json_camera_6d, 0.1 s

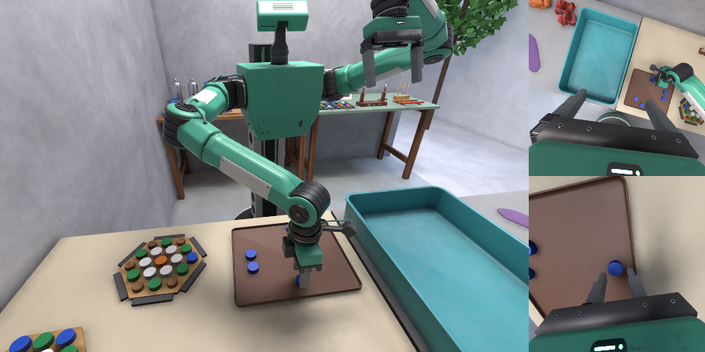R 87 234 580, 1 87 50, 15 49 -86, 38. L 289 -216 540, 14 98 14, -96 16 -22, 110. Base. Camera 1313, -1 -87 -50
{"right": {"position": [0.087, 0.234, 0.580], "rotation": [0.989, -0.080, 0.125, 0.148, 0.494, -0.857], "gripper": 0.038}, "left": {"position": [0.289, -0.216, 0.540], "rotation": [0.235, 0.106, -0.966, -0.962, 0.164, -0.216], "gripper": 0.110}, "base": [0.000, 0.000, 0.000]}

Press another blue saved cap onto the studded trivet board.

{"right": {"position": [0.087, 0.234, 0.580], "rotation": [0.989, -0.081, 0.125, 0.149, 0.492, -0.858], "gripper": 0.038}, "left": {"position": [0.290, -0.216, 0.540], "rotation": [0.235, 0.106, -0.966, -0.962, 0.164, -0.216], "gripper": 0.110}, "base": [0.000, 0.000, 0.000]}
